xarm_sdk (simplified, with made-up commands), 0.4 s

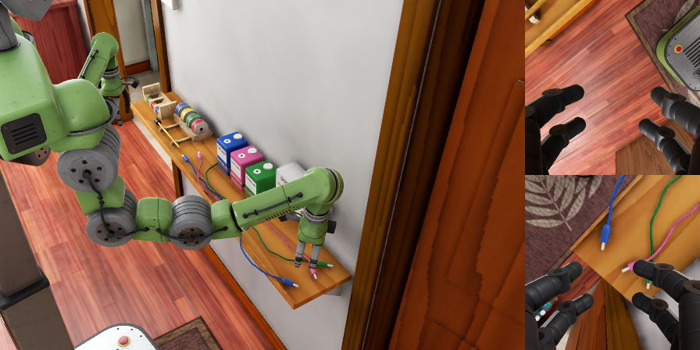R 487 -428 135, 1 12 -99, 79 61 8, 47, tips 18 -36 147, 18 28 147, -18 28 147, -18 -28 147. L 427 435 157, 0 -2 -100, -72 -70 2, 63, tips 18 44 147, 18 -35 147, -18 -35 147, -18 36 147. Base. Camera -204 -1043 1140, 51 58 -63, 76 -65 1
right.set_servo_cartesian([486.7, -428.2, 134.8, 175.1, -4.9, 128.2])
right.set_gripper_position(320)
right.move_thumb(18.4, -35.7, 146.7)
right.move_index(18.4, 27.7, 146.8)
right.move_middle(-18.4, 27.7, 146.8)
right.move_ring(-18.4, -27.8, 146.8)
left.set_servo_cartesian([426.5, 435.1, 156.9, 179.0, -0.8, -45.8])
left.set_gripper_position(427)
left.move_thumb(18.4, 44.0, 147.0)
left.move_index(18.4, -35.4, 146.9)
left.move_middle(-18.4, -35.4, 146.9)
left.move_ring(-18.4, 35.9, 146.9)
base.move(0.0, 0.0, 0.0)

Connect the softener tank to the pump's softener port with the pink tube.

right.set_servo_cartesian([498.6, -421.5, 121.8, 173.9, -7.2, 116.4])
right.set_gripper_position(198)
right.move_thumb(18.4, -25.9, 146.7)
right.move_index(18.4, 26.0, 145.7)
right.move_middle(-18.4, 26.0, 145.7)
right.move_ring(-18.4, -26.0, 145.7)
left.set_servo_cartesian([474.0, 394.3, 152.3, 179.3, -1.7, -63.4])
left.set_gripper_position(254)
left.move_thumb(18.4, 26.3, 147.0)
left.move_index(18.4, -25.9, 147.0)
left.move_middle(-18.4, -25.9, 147.0)
left.move_ring(-18.4, 26.1, 147.0)
